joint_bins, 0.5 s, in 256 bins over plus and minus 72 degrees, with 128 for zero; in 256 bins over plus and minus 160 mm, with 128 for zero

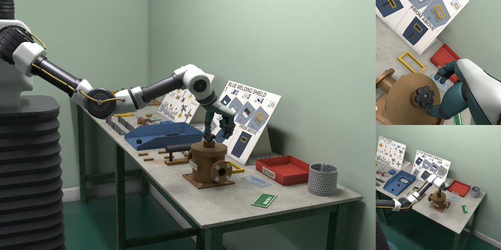R joints 50 26 63 32 -79 -21, 635 -424 163, 0 0 -100, 98 18 0, 54, tips 16 9 124, 24 79 126, 6 78 125, -10 40 63, -22 39 57. Torso joints 365. Base. Camera -62 -1776 577, 38 89 -24, 92 -39 2

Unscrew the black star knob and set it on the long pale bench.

127 121 134 121 126 133 119 129 132 128 128 128 128 128 128 128 128 128 128 129 128 129 128 128 128 128
